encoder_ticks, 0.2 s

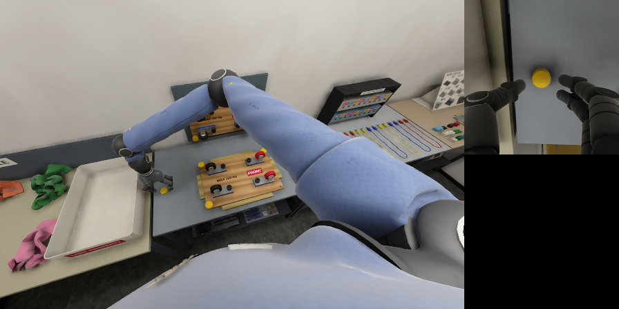R joints 84 -10 -113 87 -68 -5 -86, 585 286 53, -1 -1 -100, 6 -100 1, 56, tips 0 -40 177, 15 39 178, -15 39 178. Torso joints 848. Camera 131 -16 856, 59 -13 -79, -22 -98 0
3001,1934,758,3034,1275,1994,1067,56,0,-40,177,15,39,178,-15,39,178,848

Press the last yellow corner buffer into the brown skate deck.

2999,1932,756,3028,1281,1988,1063,56,0,-40,177,15,38,178,-15,39,178,848
